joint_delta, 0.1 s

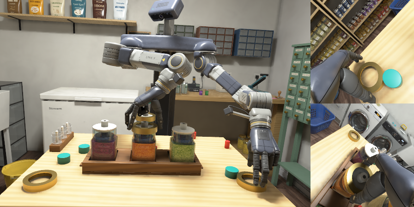R joints 5 93 -98 56 70 -110 132, 581 -120 971, 1 0 -100, 9 -100 0, 90, tips 15 -5 124, 23 101 126, 5 100 126, -10 43 56, -22 42 50. L joints 31 62 -62 55 51 -56 0, 687 227 863, 0 0 -100, -97 25 0, 96, tips 15 12 123, 24 -106 124, 6 -106 125, -10 -40 66, -21 -40 59. Torso joints 572. Base. Camera 1277 -132 1187, -98 6 -19, 5 100 5

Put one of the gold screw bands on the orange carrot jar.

R564537464635486599388506t500492499i501504499m501506500r500497505l500498505 L501501500503500498502500t500500500i500500500m500500500r500500500l500500500 T498
